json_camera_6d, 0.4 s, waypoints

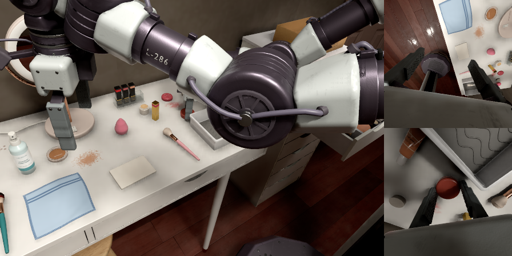R -15 -56 971, -9 75 66, 1 66 -75, 52. L -205 -13 479, -9 75 65, -6 -66 75, 104. Camera 1359, 9 -75 -65
{"right": {"position": [-0.015, -0.056, 0.971], "rotation": [0.996, 0.058, 0.070, 0.014, 0.661, -0.751], "gripper": 0.052}, "left": {"position": [-0.205, -0.013, 0.479], "rotation": [-0.994, -0.027, -0.106, -0.062, -0.658, 0.750], "gripper": 0.104}}

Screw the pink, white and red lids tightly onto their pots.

{"right": {"position": [-0.015, -0.051, 0.974], "rotation": [0.987, 0.156, -0.040, -0.132, 0.643, -0.754], "gripper": 0.040}, "left": {"position": [-0.207, -0.013, 0.480], "rotation": [-0.994, -0.026, -0.105, -0.062, -0.658, 0.751], "gripper": 0.104}}
